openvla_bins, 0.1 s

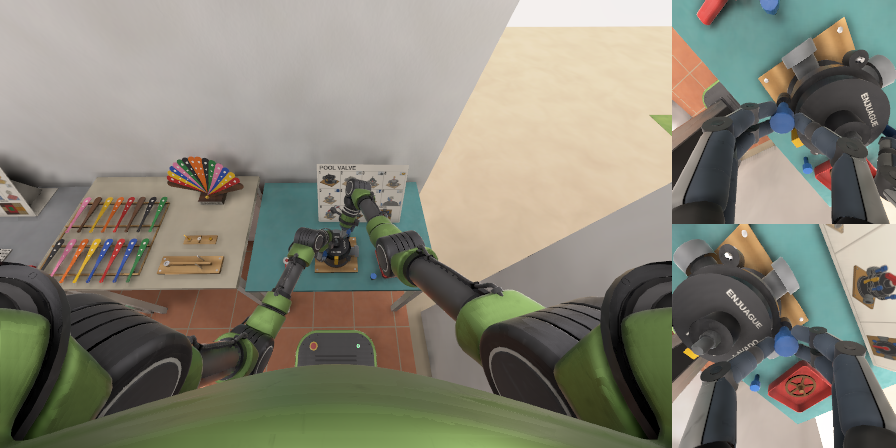R 51 33 1011, 2 47 88, 49 -78 40, 17, tips 0 -17 145, 12 17 147, -12 17 146. L -49 122 961, -2 53 85, 61 -66 43, 17, tips 0 17 145, 12 -16 146, -12 -16 146. Base. Head 0 60. Camera 1819, 0 -50 -87

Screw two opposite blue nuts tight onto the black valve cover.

128 128 129 129 144 155 4 128 128 128 128 128 128 128 128 128 129 128 128 128 143 154 4 128 128 128 128 128 128 128 128 128 128 128 128 128 128
